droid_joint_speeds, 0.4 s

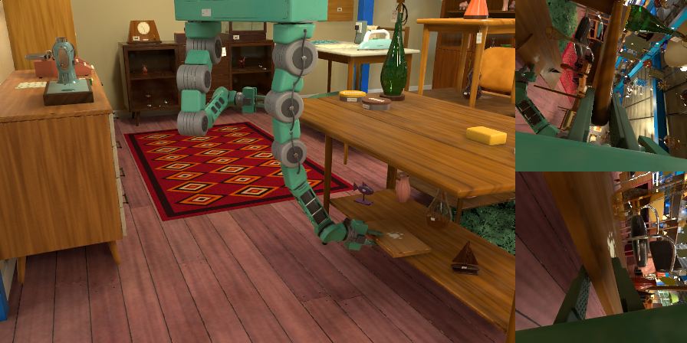R joints 23 -14 8 37 0 49 70, 335 -418 15, 81 -51 -28, 24 -15 96, 34. L joints 32 -52 25 126 128 -118 52, 288 131 501, 44 -90 -4, 5 -2 100, 22. Torso joints 13. Base. Camera -1170 -1248 895, 66 67 -34, 71 -70 -1

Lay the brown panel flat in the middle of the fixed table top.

[0.01, 0.01, -0.03, 0.01, -0.10, 0.19, -0.03, 0.99, 0.00, 0.00, 0.00, 0.00, 0.00, 0.00, 0.00, 0.83, 0.000, 0.000, 0.000, 0.000]
